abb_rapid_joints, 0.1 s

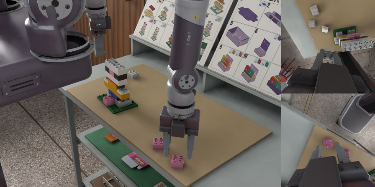R joints 28 34 63 87 0 -4 112, 291 -311 57, 0 0 -100, -64 77 0, 48. L joints -6 2 74 85 -1 19 -19, 353 158 175, 1 1 -100, -45 -89 -1, 30. Torso joints 832. Base. Camera -222 -811 639, 53 68 -50, 79 -62 -1
T_ROB_R: MoveAbsJ [28.0,34.4,62.6,86.8,0.3,-3.9,112.0], vmax, fine, tool0;
T_ROB_R: g_MoveTo 48.5;
T_ROB_L: MoveAbsJ [-6.2,1.5,73.8,84.9,-1.1,19.1,-19.5], vmax, fine, tool0;
T_ROB_L: g_MoveTo 30.5;
Set_torso [832.5];
Set_base [0.0,0.0,0.0];

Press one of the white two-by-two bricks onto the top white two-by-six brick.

T_ROB_L: MoveAbsJ [-12.9,0.6,71.3,85.2,-0.3,22.5,-0.1], vmax, fine, tool0;
T_ROB_L: g_MoveTo 20.7;
Set_base [-0.1,0.1,0.0];
